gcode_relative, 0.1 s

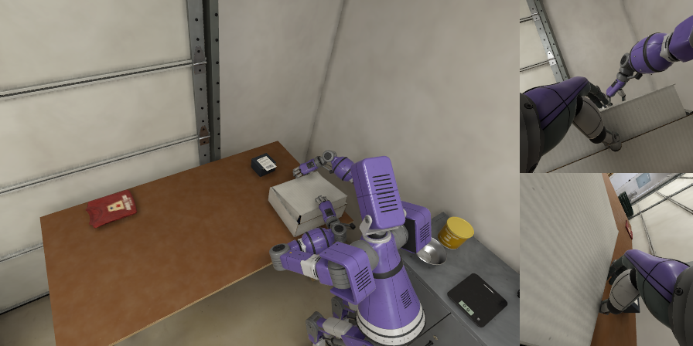R 701 -226 103, 42 -4 -91, 19 98 5, 44, tips 15 17 125, 21 77 126, 4 76 125, -12 76 122. L 424 -129 163, 58 -42 -70, -74 10 -66, 61, tips 15 -10 124, 21 -86 126, 4 -86 125, -13 -87 121. Base. Camera -147 821 1390, 54 -46 -70, -59 -80 8

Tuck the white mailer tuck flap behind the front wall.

T1 G91 G1 X0.0 Y0.0 Z0.0 A0.0 B0.0 C0.0 S43.5
T2 G91 G1 X-1.3 Y0.2 Z-3.8 A0.0 B0.0 C0.0 S63.6
T2 M100 (thumb) 0.0 1.1 0.0
